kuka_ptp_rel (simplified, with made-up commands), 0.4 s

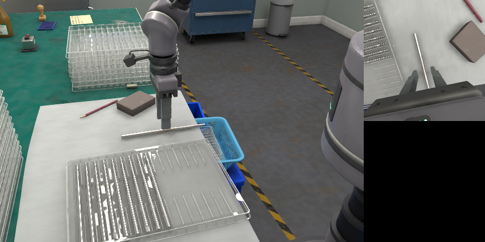R joints -16 71 75 -10 40 -41, 551 152 42, 0 0 -100, 73 -69 0, 40. Torso joints 213. Camera 120 797 548, 42 -72 -55, -86 -51 2

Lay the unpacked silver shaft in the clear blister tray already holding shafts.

PTP_REL {A1 0.06, A2 3.25, A3 -2.22, A4 0.34, A5 -1.23, A6 0.27}
